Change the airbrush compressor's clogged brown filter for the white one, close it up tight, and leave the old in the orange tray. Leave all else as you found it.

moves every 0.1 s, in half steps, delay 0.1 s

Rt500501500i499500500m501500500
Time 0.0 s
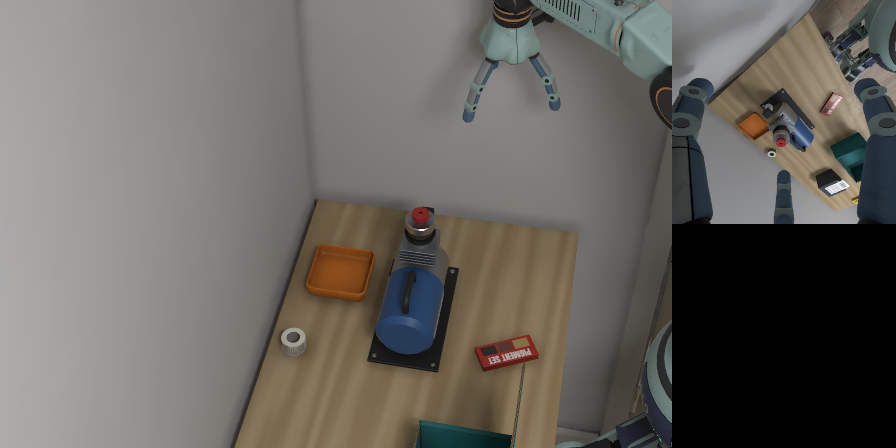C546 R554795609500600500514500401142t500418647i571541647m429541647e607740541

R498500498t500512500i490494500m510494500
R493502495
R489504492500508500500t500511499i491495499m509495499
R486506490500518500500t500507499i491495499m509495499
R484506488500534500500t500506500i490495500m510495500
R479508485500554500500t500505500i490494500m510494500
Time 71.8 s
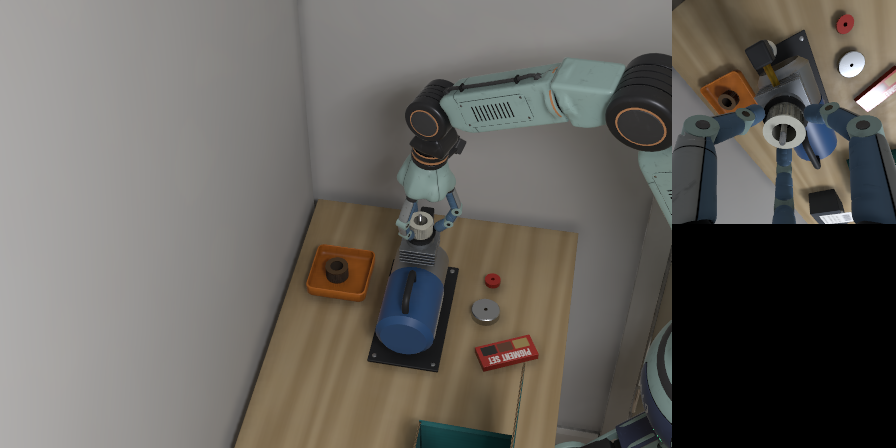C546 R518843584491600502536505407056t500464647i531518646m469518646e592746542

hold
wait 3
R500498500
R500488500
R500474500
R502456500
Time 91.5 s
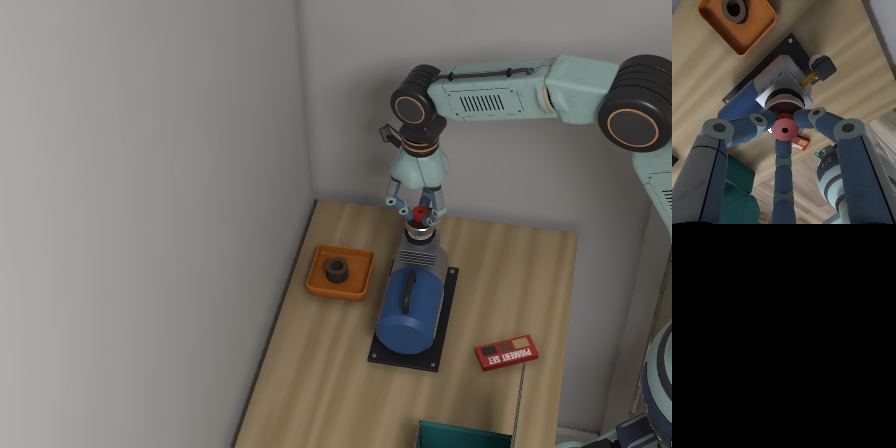C546 R518836584500600500600500492021t500483646i517510646m483509646e590747543

Ri481489489m520490489
hold
hold
R502502498500496498500t500508496i490495495m510495495
R502502498500490498500t500501500i499500500m500499500
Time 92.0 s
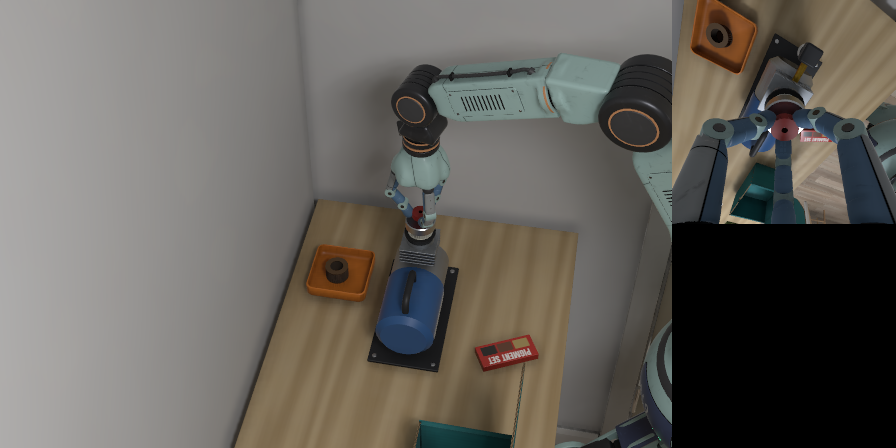C546 R518836584500600500597500475022t500482646i517509646m483509646e590747543

R502502498500470500500t500498500i502501500m498501500
R502502498500446500500t500496500i503502500m497502500
R502502500500422500500t500493500i505503500m495504500
R502500500500404500500t500494499i505503500m496503500
R500500500500398500500i503502500
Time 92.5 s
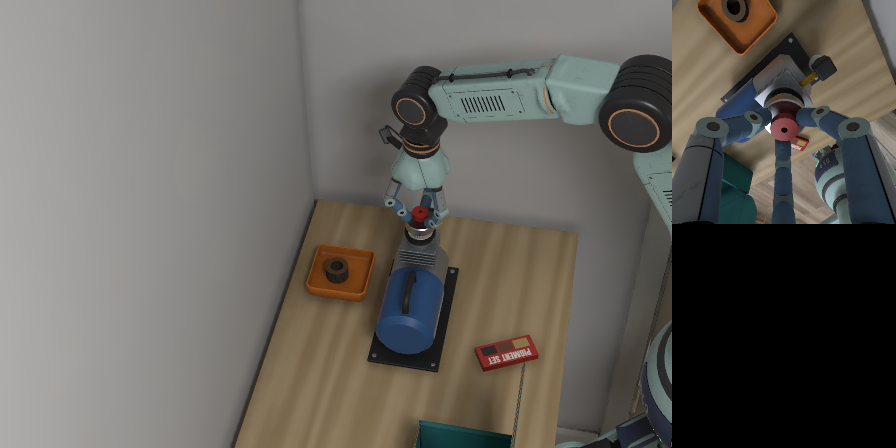C546 R518837584500600500595500530034t500475647i522513646m478512646e590747543

R500500500498394500500t500499500
R500500500498396500500
R500498500500396500500
R500498500500394500500
R500500500500394500500
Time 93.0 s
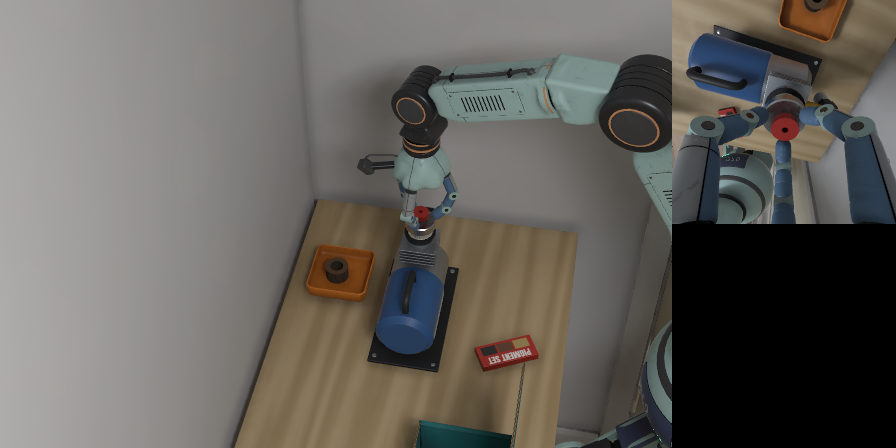C546 R518836584500600500527500596037t500474647i523513646m477512646e590747543

R500500500500396500500
R500500500500396500500
R500500500498396500500
R500500500498394500500
R500500500500396500500
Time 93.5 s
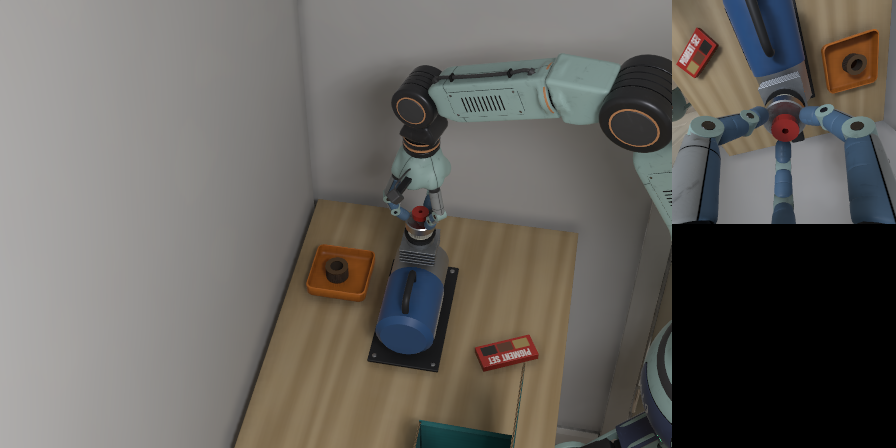C546 R518837584500600500436500577037t500474647i523513646m477512646e590747543

R500500500500394500500
R500500500500396500500
R500500500500396500500
R500500500500394500500
R500500500500396500500
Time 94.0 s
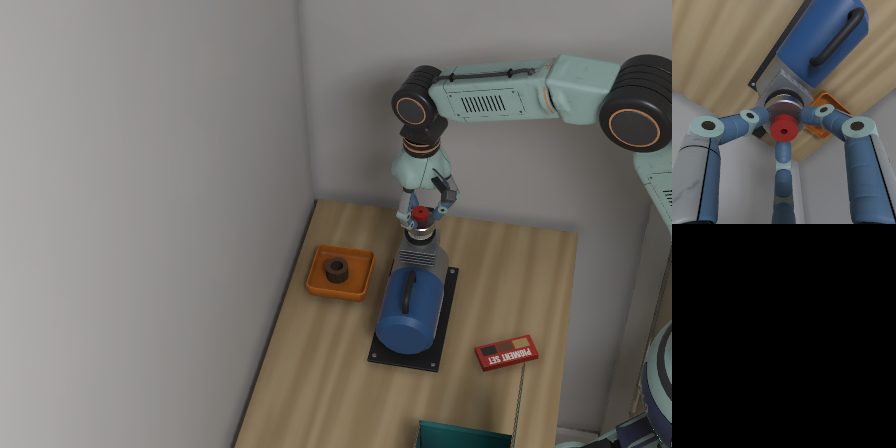C546 R518837584500600500401500489037t500474647i523513646m477512646e590747543

R500500500500396500500
R500500500500396500500
R500498500500394500500
R500498500500396500500
R500500500500396500500
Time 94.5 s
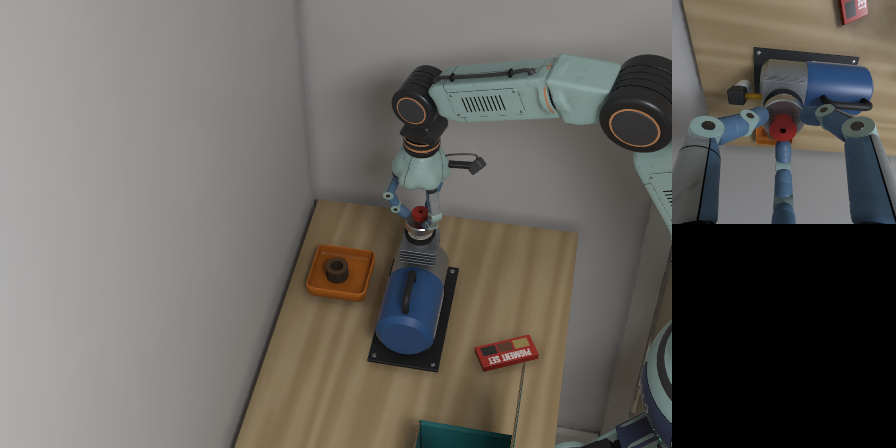C546 R518836584500600500446500416037t500474647i523513646m477512646e590747543

R500500500500396500500
R500500500500396500500
R500500500500394500500
R500500500500394500500
R500500500500404500500
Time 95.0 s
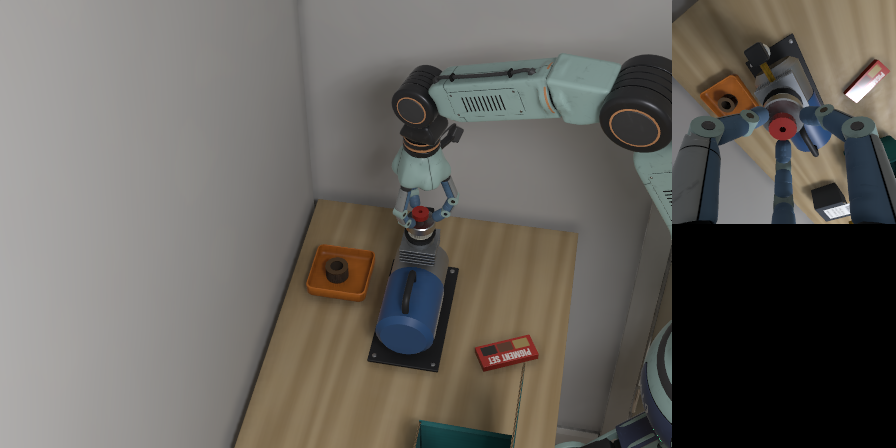C546 R518836584500600500548500412037t500474647i523513646m477512646e590747543

R500500500500440500500
R500500500500478500500
hold
hold
Rt500505500i497498500m504499500
hold
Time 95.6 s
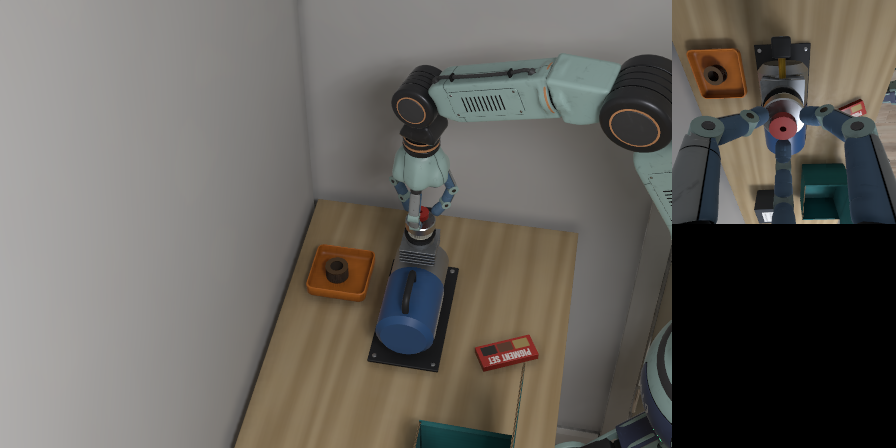C546 R518836584500600500570500429037t500474647i523513646m477512646e590747543

Rt500505500i497498500
Rt500505500i496498500m503498500
Rt500501500m503498501
R500500500t500500499i496498500m503498500
Rt500499499i496498500m504498500
